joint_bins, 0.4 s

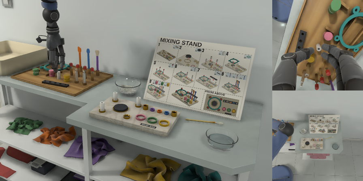R joints 97 12 -108 102 -70 0 134, 701 99 76, 5 4 -100, 71 71 6, 22, tips 0 -23 177, 15 21 178, -15 22 178. Torso joints 743. Base. Camera 133 -1138 518, 62 68 -40, 75 -66 3

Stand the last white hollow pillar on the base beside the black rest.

122 127 126 125 131 123 126 38 128 128 128 128 128 128 128 128 128 128 128 128 128
